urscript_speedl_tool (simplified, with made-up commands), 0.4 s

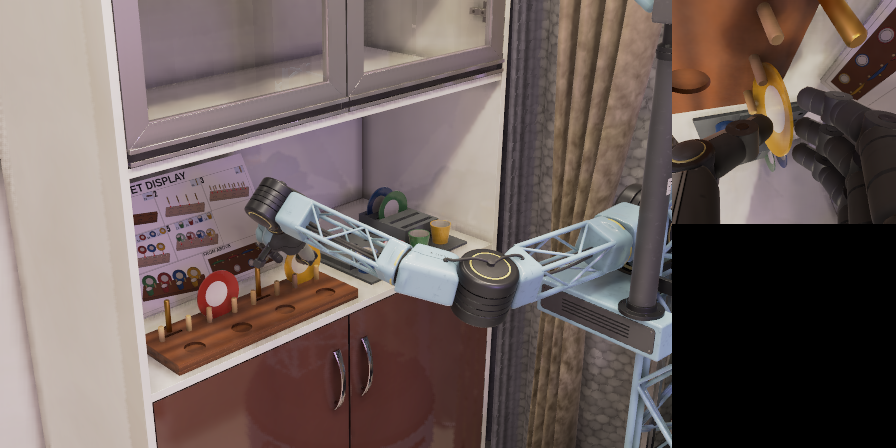R -111 854 1947, 11 70 71, -80 -36 48, 20, tips 0 -23 176, 30 20 178, 0 20 178, -30 20 178. Camera 970, 0 37 93, 100 1 0

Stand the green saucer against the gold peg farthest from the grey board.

speedl(in_tool([-0.042, 0.003, -0.062, 0.00, 0.00, 0.00]), a=5)
rq_move(222)
set_thumb([0.000, 0.000, 0.000])
set_index([0.000, 0.000, 0.000])
set_middle([0.000, 0.000, 0.000])
set_ring([0.000, 0.000, 0.000])
